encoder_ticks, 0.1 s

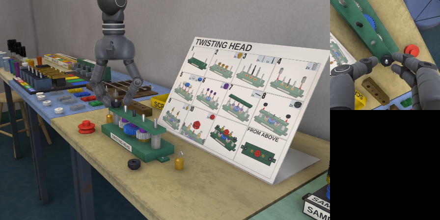R joints 126 6 -114 114 -58 25 48, 595 126 99, 0 -1 -100, -85 52 -1, 31, tips 0 -28 176, 15 26 178, -15 26 178. Torso joints 466. Base. Camera 316 -657 334, 46 83 -31, 88 -48 0
3487,2117,746,3345,1388,2336,2599,31,0,-28,176,15,26,178,-15,26,178,466,0,0,2048

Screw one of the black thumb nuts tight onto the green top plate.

3510,2108,721,3350,1424,2342,2350,31,0,-27,176,15,26,178,-15,26,178,466,0,0,2048
